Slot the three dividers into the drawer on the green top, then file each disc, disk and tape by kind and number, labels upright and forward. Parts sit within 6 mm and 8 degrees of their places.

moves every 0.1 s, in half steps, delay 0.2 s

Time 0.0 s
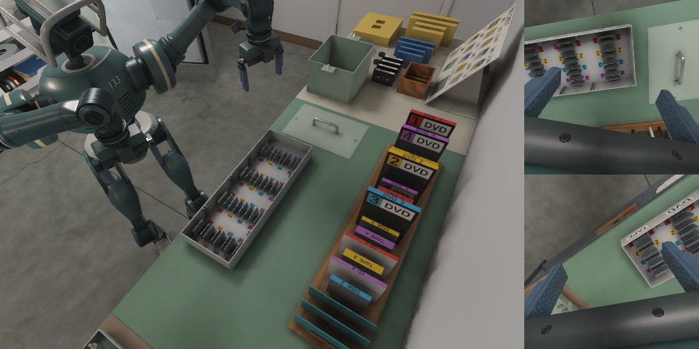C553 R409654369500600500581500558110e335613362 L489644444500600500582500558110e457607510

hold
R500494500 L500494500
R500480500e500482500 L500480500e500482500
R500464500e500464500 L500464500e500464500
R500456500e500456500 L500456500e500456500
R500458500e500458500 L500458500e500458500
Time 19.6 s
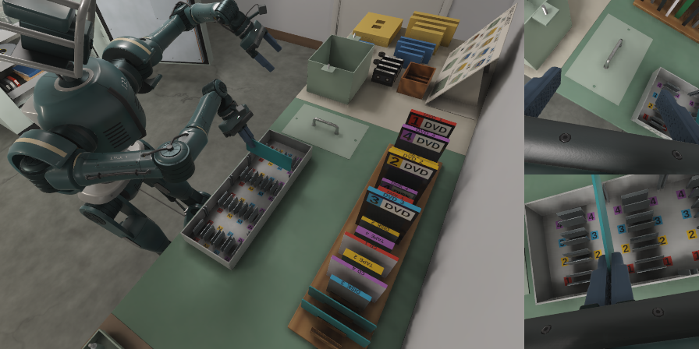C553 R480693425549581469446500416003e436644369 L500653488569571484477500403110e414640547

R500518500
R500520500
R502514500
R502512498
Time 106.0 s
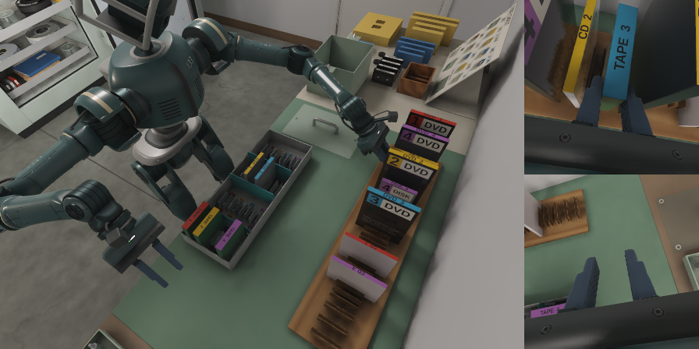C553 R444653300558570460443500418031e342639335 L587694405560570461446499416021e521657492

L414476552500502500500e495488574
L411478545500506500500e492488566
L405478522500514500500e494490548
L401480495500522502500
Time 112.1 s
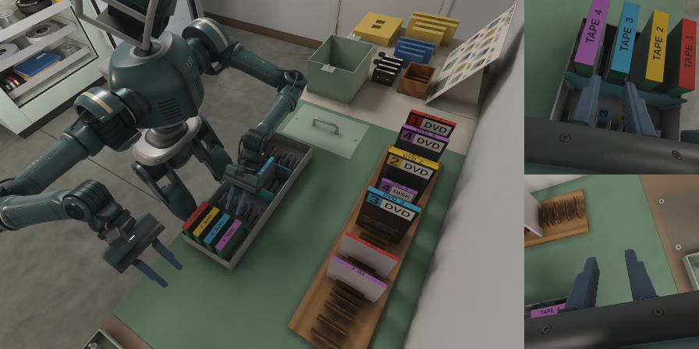C553 R444653300559570460443500418031e342639335 L467696366465570437413501549026e514665469

L596490541500468500496e520486571
L596490543500468500500e516486570
L598490546500468500500
L598488544500468500500
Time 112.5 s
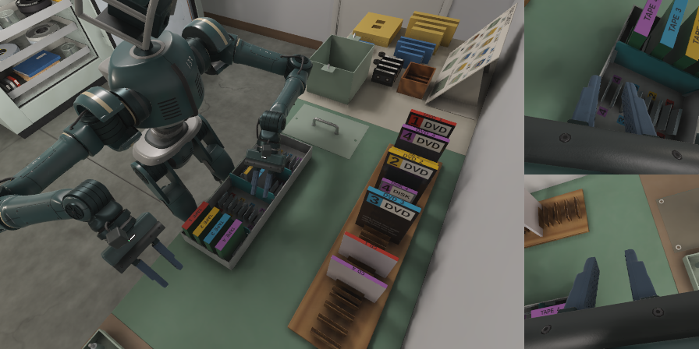C553 R444653301559570460443500418031e342639335 L487692376480570431404500529026e519661485

L598490544500468500500
L598492544500468500500
L598492546500468500500
L598494546500468500500
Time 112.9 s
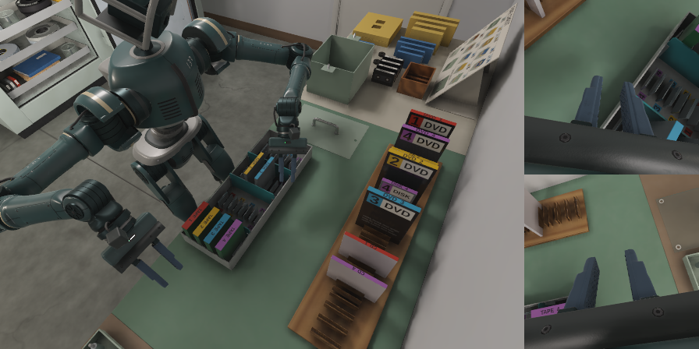C553 R444653301558570460443500418031e342639335 L508690386497570428400500504022e521659499

L598496546500468500500
L599496546500468500500
L599498548502466500500e496488532
L597498548502466500500e497486528
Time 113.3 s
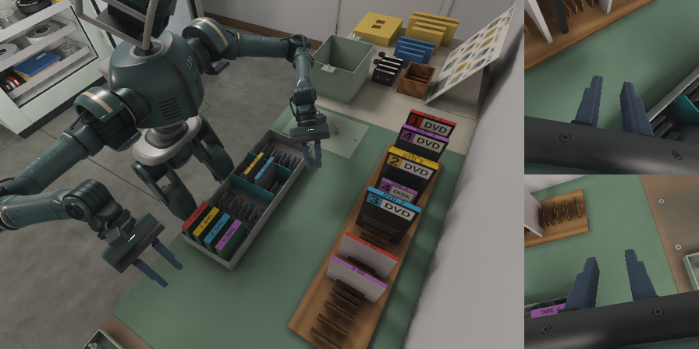C553 R444653301558570460443500418031e342639335 L530688397514569429402500480022e520657510

L595498547500468500500e496492524
L597502548500468498500e497494520
L599504550500468498500
L595502547500468500500
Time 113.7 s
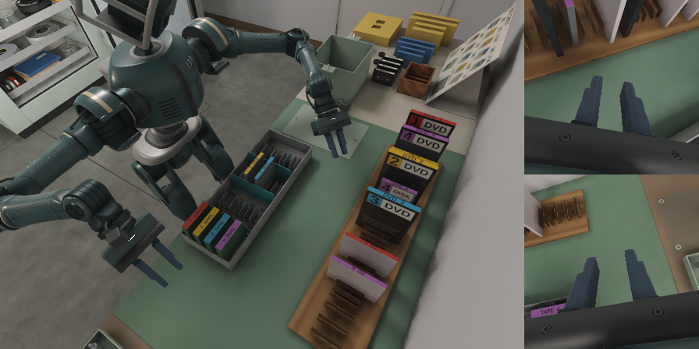C553 R444653300558570460443500418031e342639335 L551688408531570435410499456022e519655516

L597502550500468500500
L597504550500468500500
L595504549500468500500
L589502546500468498500
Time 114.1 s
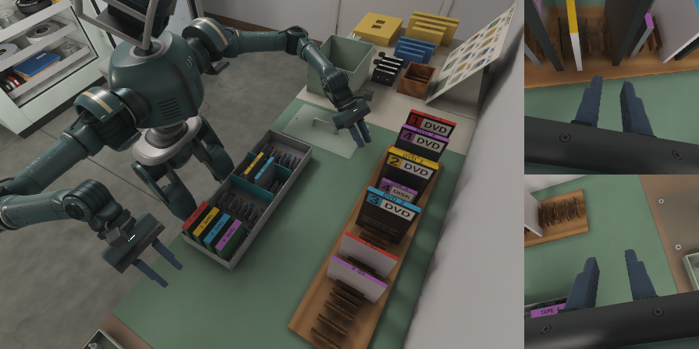C553 R444653300558570460443500418031e342639335 L575689421547570446425499434022e518655518

L582500543500472498500
L559502533500480500500
L539502521500486500500
L519500509
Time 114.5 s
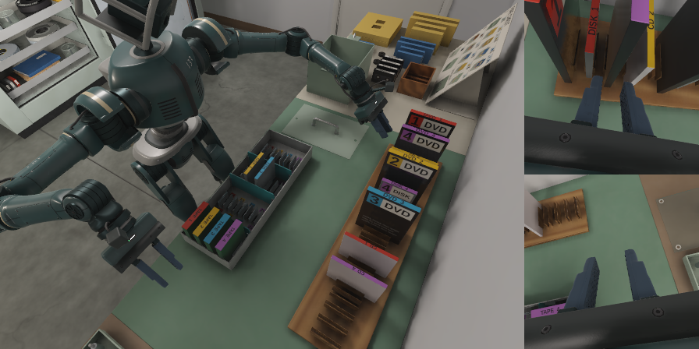C553 R444653301558570460443500418031e342639335 L592689430557570457440499420022e519655516

hold
hold
L500500500500498500500
hold
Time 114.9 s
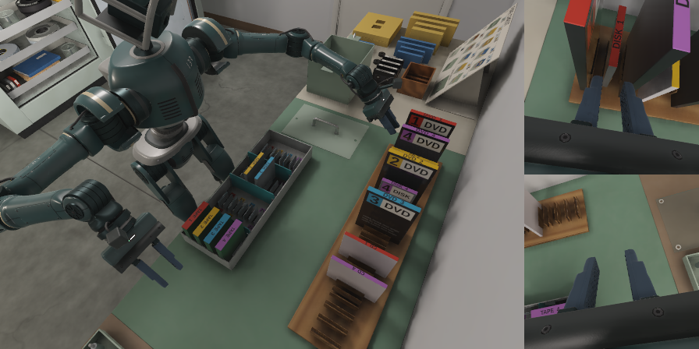C553 R444653301558570460443500418031e342639335 L597690433559570460445499416022e519655515

hold
L509512494
L521524485
L526534480
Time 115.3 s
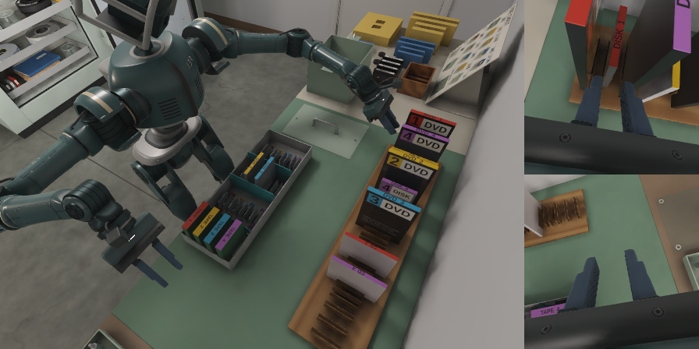C553 R444653301558570460443500418031e342639335 L598690433560570461446499416022e519655514

L528536481
L528536481
L527532483
L523526484
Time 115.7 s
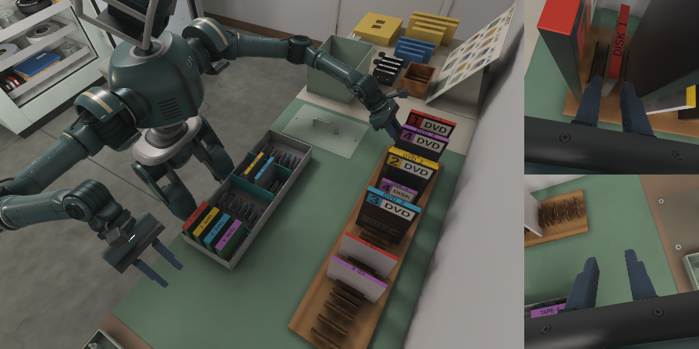C553 R444653301558570460443500418031e342639335 L604697429559570461446499416022e520657507

L519520487500500498500
L509512494
hold
hold
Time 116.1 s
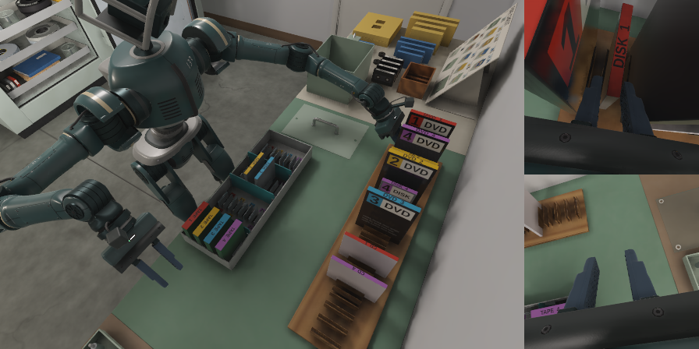C553 R444653300558570460443500418031e342639335 L608703426560570461446499416022e521659499

L500500500500500500478
L500500500
hold
hold
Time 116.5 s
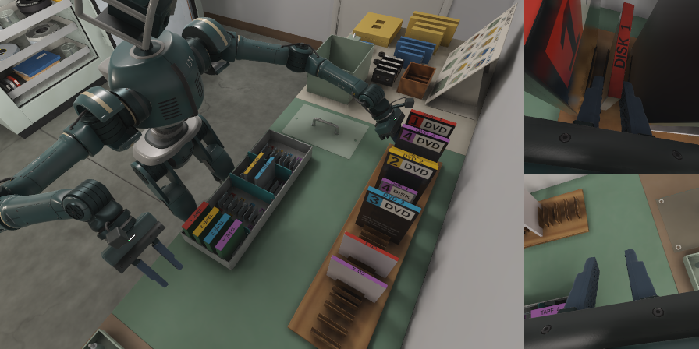C553 R444653301558570460443500418031e342639335 L608703426560570461446499416015e520660498

hold
hold
L495478503
L486458510
L465444524500504500500e501474561
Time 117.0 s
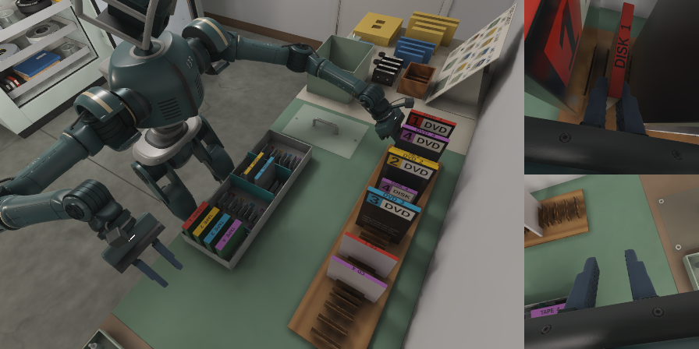C553 R444653300558570460443500418031e342639335 L608703426560570461446499416012e520660498

L442444539500508500500e497472587
L424458550500510500500
L415476556502514502500
L413484558502514502500
